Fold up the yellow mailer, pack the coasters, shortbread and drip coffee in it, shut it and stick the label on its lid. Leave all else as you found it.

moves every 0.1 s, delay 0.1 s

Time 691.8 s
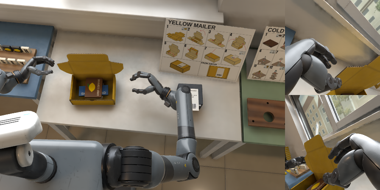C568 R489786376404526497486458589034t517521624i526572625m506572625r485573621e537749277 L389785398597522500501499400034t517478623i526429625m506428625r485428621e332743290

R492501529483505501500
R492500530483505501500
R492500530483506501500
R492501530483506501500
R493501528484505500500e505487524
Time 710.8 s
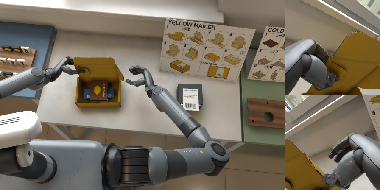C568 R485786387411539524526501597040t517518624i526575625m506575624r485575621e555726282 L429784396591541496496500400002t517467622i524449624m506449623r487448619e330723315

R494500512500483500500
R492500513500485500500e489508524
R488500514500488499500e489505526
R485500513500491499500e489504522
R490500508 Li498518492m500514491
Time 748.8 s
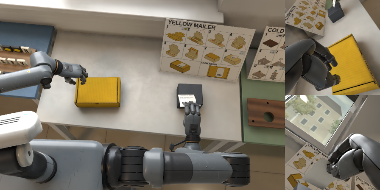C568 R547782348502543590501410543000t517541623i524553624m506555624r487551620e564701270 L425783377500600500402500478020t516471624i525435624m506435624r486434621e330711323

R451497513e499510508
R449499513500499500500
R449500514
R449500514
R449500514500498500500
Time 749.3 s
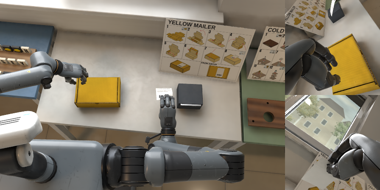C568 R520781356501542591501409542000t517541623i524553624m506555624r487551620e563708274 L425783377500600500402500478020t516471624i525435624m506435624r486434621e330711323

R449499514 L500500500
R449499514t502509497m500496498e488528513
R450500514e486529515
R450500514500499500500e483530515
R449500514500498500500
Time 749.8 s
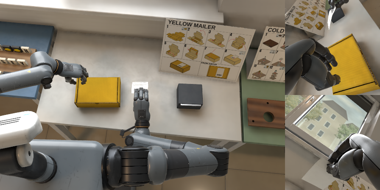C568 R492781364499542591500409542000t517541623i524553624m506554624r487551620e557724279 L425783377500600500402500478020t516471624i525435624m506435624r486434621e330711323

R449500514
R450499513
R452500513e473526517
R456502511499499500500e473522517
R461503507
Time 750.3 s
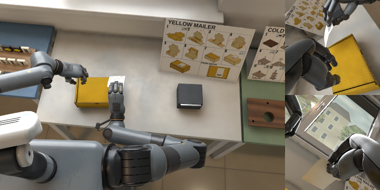C568 R464781371498542591499409542000t517541623i524553624m506554624r487551620e543741288 L425783377500600500402500478020t516471624i525435624m506435624r486434621e330711323

R465504504
R467505504500499500500
R475504503
R489501501
hold
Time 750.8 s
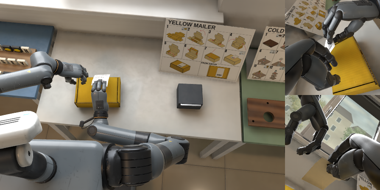C568 R447783373497542591499409542000t517541623i524553624m506554624r487551620e530751292 L425783377500600500402500478020t516471624i525435624m506435624r486434621e330711323

hold
hold
hold
hold
L499500500
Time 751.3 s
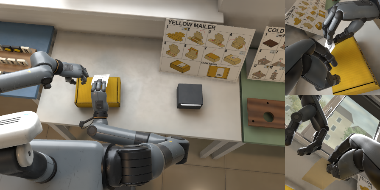C568 R448783373497542590499409542000t517541623i524553624m506554624r487551620e530751292 L425783377500600500402500478020t516471624i525435624m506435624r486434621e330711323

hold
hold
R499509496
R498518493e492505499
R497520492499501500500e492506499
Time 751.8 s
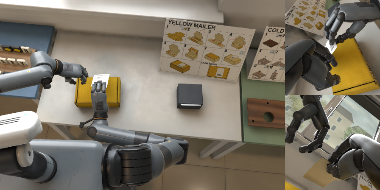C568 R447786372497543590499410543000t517541623i524553624m506554624r487551620e529751292 L425783377500600500402500478020t516471624i525435624m506435624r486434621e330711323

R497518492498501500500
R499516492495500500500
R500514492493500500500 L500499500
R501513494492500500500
R500512495491500500500
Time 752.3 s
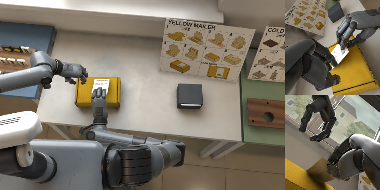C568 R447796368498550587499413550000t517541623i524553624m506554624r487551620e527753290 L425783377500600500402500478020t516471624i525435624m506435624r486434621e330711323

R500512496491500500500
R500510497492500500500
R500506498
hold
hold
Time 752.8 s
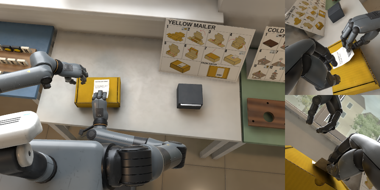C568 R447801366498560580499420560000t517541623i524553624m506554624r487551620e527753289 L425783377500600500402500478020t516471624i525435624m506435624r486434621e330711323

hold
L515507502
R500500500 L530514505e522512516
Rt503508497i499492497m500496498 L535517506e527515517
L535516506
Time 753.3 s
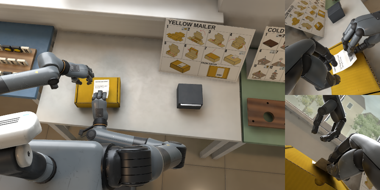C568 R447801366498560580499420560000t517541623i524553624m506554624r487551620e527753289 L433787379500600500402500478020t516471624i525435624m506435624r486434621e335714327

L533516505
L529516504
L520517501
L510518499
L503517498
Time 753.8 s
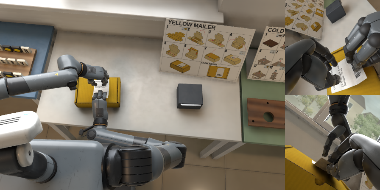C568 R447801366498560580499420560000t518540623i524552624m506554624r487551620e527753289 L448796381500600500402499478020t516471624i525435624m506435624r486434621e349723332

L500515498
L500513499
L500510499
L500506500
hold
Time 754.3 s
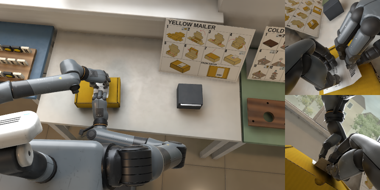C568 R447801366498560580499420560000t518540623i524552624m506554624r487551620e527753289 L448803380500600500402500478020t516471624i525435624m506435624r486434621e351727331

hold
hold
L499504499i500500501
hold
L499505499
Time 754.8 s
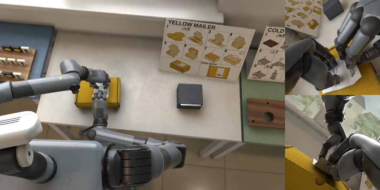C568 R447801366498560580499420560000t518540623i524552624m506553624r487551620e527753289 L448803380500600500402500478020t517471624i525435625m506435624r486434621e352727332

Li500499500
hold
L499506499t501500500
Rt501510497
hold
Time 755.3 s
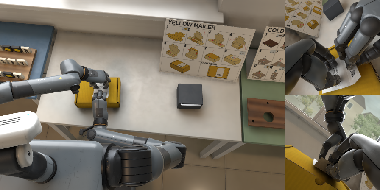C568 R447801366498560580499420560000t518540623i524552624m506553623r487551620e527753289 L448803380500600500402500478020t517472623i525435625m506435624r486434621e352727331

Li500498500
hold
Rt501508497i500495498m500498499
R500498500t500503499i500498499m500499499
R500497499t500499500i500501500m500501500r500501500
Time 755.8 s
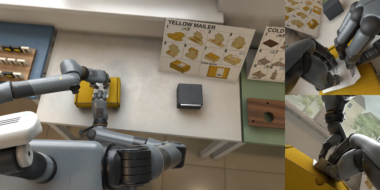C568 R447801366498560580499420560000t517539623i524552624m506553623r487551620e527753289 L448803380500600500402500478020t517471623i525435624m506435624r486434621e352727332

Rt500499500i500502500m500502500r500502500 Li500499501
R501498498t500499499i500503500m500503500r500503500 Lt500500501
R501498496t500500499i500503500m500503500r500503500
R501498493t500497499i501507500m500506500r499508500 Lt499500500
R500498491t500497499i501508501m500506501r499509501
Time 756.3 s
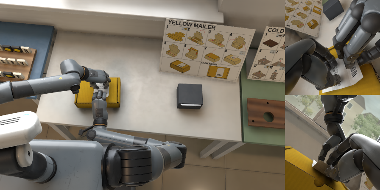C568 R447800365498560580499420560006t517533624i524555624m506556623r487554620e527753289 L448803380500600500402500478020t518471624i525434625m506435624r486434621e352727332

R501499490t500497499m500505501 Li500501500
R501499490m500503501
R500499491r500502500
R500500494i500501500
L498505500t499501500i500499499
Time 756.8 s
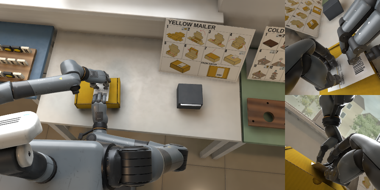C568 R447799361498560580499420560017t517529623i525562625m506562624r486563621e529753286 L448803380500600500402500478019t517471623i525436625m506435624r486434621e352727331

Rt499501500
hold
Lt499501501
Rt500501500 L499506501i500498501m500499501
L499504501t500496499i500501500m500501500
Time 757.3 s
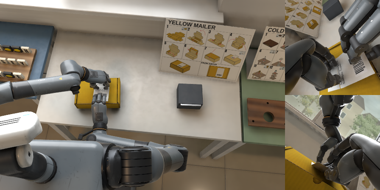C568 R447799361498560580499420560017t516530623i525563625m506562624r486563621e529753286 L448803380500600500402500478020t517471623i525435624m506435624r486434621e352727331

L498499503t500490497i500505499m500503499
R500501503 L498494506
R500500506e500499506 L500488508t500503501i500499501m500499501
R500500507 L500488505m500498501
R500500508 L500493502
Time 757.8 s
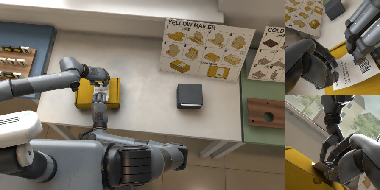C568 R447800362498560580499420560016t517530623i525563625m506562624r486563621e529753287 L448800383500600500402500478013t517466622i525437624m506437624r486434621e352726332

R500500508 Li500499500m500499500
hold
hold
hold
hold
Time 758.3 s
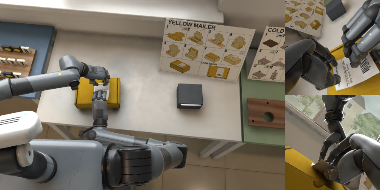C568 R447800365498560580499420560016t517530623i525563625m506562624r486563621e528753288 L448799383500600500402500478019t517471624i525435625m506435625r486434621e351725333

R500500500
Rt500503500i500496500m500497500r500497500 L497500499
R500501498501499500500t500504500i500495500m500495500r500495500 L486499496
R500501496502499500500t500504500 L476498493
R499501495502500500500t500504500i500495500m500495500r500495500 L472498492
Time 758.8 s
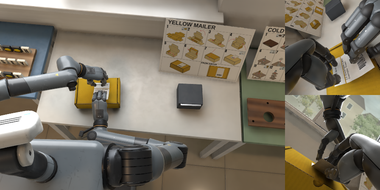C568 R447800364497559581498419559009t517533623i525559625m506558624r486559621e528753288 L442799381500600500402500478019t517471624i525435625m506435625r486434621e347724330

R499501496502500500500t500504500i500495500m500495500r500495500 L472499492
R500501496502500500500t500504500i500495500m500495500r500495500 L473499492
R501501497502500500500t500504500i500495500m500495500r500495500 L475501492
R500501498t500504500m500497500 L478503492
Rt500504500m500499500 L482506492
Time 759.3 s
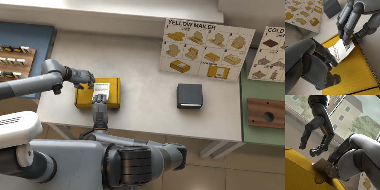C568 R447800362497556583499417556000t517537624i524553625m506553625r487553621e528754287 L429798377500600501402500478019t517471624i525435625m506435625r486434621e337721325

Rt500502499i500497499m500499499r500496500 L490508495
Rt501507497i500495498m500497498r500495500 L496509499
Rt502512496i499492497m500495498 L499510500
Rt502514495 L500509499
Ri499492497m500496498 L500505499
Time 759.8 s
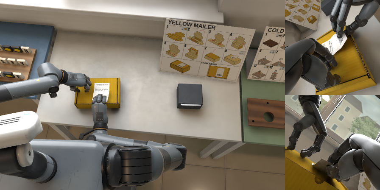C568 R447800362497556583499417556000t517538623i524552625m506552625r487548621e528754287 L425803376500600500402500478019t517471624i525435625m506435625r486434621e334721322

Rm500495498
Lt500501500
hold
R501498501
R501494505499500500500 L500503500t499501500
